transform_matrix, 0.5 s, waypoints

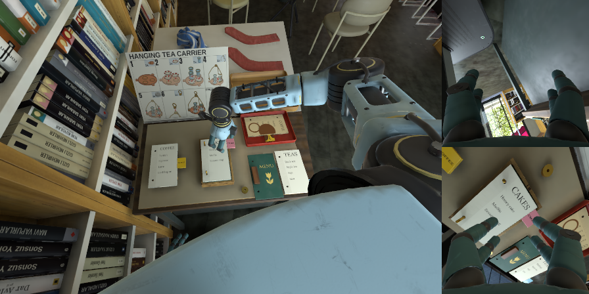R 446 -212 912, 4 -5 -100, 53 -84 7, 54, tips 18 -35 131, 19 36 131, -19 35 131, -19 -35 131. L 184 86 649, 24 -71 -66, 88 -12 46, 112, tips 19 66 131, 19 -66 131, -19 -66 131, -19 66 131. Base. Head -27 60. Camera 111 -31 1530, 44 -23 -87, -46 -89 0
right matrix: 0.846 0.532 0.037 0.446 0.533 -0.844 -0.054 -0.212 0.002 0.065 -0.998 0.912; gripper: 0.054; thumb: 0.018 -0.035 0.131; index: 0.019 0.036 0.131; middle: -0.019 0.035 0.131; ring: -0.019 -0.035 0.131
left matrix: 0.403 0.882 0.244 0.184 0.693 -0.120 -0.711 0.086 -0.597 0.456 -0.660 0.649; gripper: 0.112; thumb: 0.019 0.066 0.131; index: 0.019 -0.066 0.131; middle: -0.019 -0.066 0.131; ring: -0.019 0.066 0.131
base: 0.000 0.000 0.000
head: -0.475 1.051

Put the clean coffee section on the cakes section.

right matrix: 0.390 0.921 0.004 0.474 0.921 -0.390 -0.006 -0.070 -0.004 0.006 -1.000 0.880; index: 0.019 0.035 0.131; ring: -0.019 -0.034 0.131
left matrix: 0.405 0.881 0.244 0.183 0.692 -0.121 -0.711 0.085 -0.597 0.458 -0.659 0.650
head: -0.474 1.049
